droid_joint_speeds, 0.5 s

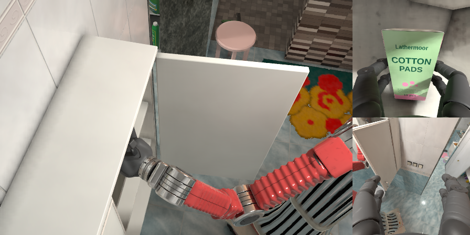R joints 80 44 -21 132 -80 85 -68, 347 -94 418, 42 77 -48, 90 -43 10, 126, tips 18 -74 147, 18 74 147, -18 74 147, -18 -74 147. L joints 14 47 66 98 -124 76 -114, 382 791 306, 93 33 -14, 34 -94 1, 68, tips 18 43 147, 18 -41 147, -18 -42 146, -18 43 147. Torso joints 747. Camera -82 886 1093, 44 -31 -84, -55 -84 2

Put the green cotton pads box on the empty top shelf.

[0.00, 0.00, 0.00, 0.00, 0.00, 0.00, 0.00, 0.00, 0.000, 0.000, 0.000, 0.000, 0.000, 0.000, 0.000, 0.000, 0.000, 0.000, 0.000, 0.000, -0.01, -0.02, 0.00, -0.01, 0.00, -0.02, -0.02, 0.58, 0.000, 0.013, 0.000, 0.000, -0.021, 0.004, 0.000, -0.021, 0.004, 0.000, 0.021, 0.004, 0.000]
